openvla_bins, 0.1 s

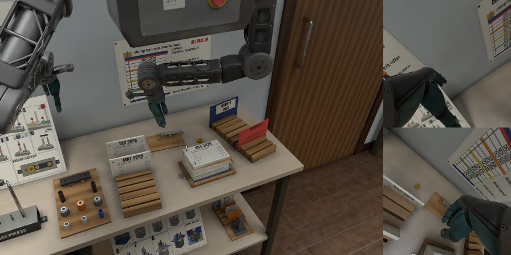R -111 -16 1235, 33 89 31, -18 -26 95, 13, tips 15 32 124, 24 60 126, 7 61 125, -10 41 66. L -463 -95 1135, 0 79 61, 39 56 -73, 96, tips 15 12 123, 21 -106 124, 4 -106 125, -13 -107 122. Base. Camera 915, 0 -79 -61

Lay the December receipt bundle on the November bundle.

115 129 127 139 120 135 35 128 128 128 128 128 128 128 128 128 128 128 128 128 128 128 128 128 128 255 128 128 128 128 128 128 128 128 128 128 128 128 128 128 128
